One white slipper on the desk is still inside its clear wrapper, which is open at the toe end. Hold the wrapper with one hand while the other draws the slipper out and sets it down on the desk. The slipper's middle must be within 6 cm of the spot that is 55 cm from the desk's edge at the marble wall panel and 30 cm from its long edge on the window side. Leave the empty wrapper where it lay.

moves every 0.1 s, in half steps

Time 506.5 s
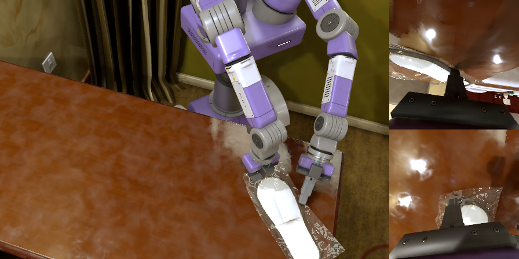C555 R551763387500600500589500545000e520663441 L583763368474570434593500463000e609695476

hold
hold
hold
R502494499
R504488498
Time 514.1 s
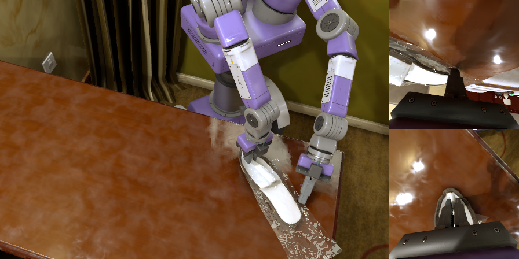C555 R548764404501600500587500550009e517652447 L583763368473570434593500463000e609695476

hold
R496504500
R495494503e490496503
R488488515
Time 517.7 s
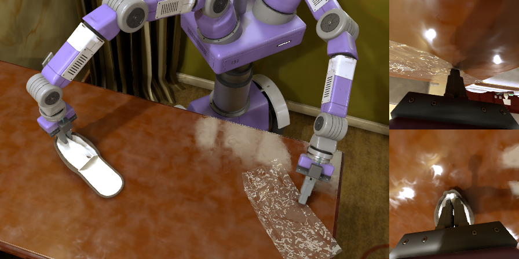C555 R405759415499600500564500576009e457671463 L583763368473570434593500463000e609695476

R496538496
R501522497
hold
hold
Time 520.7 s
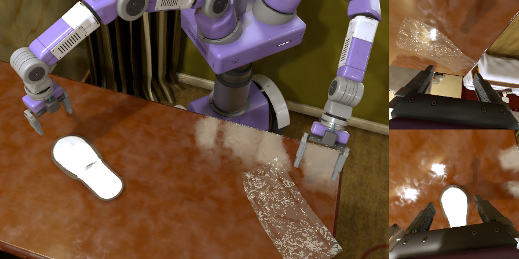C555 R401738418499600500564501576094e457664466 L588739379473571434593500463094e618667485

hold
hold
hold
hold
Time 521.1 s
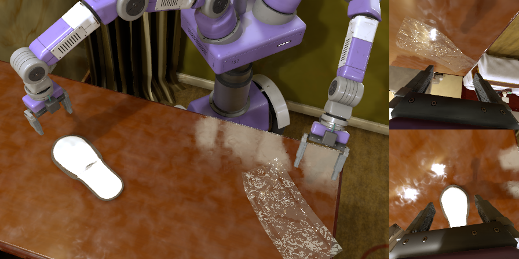C555 R401738418499600500564501576094e457664466 L588739379473571434593500463094e618667485

done
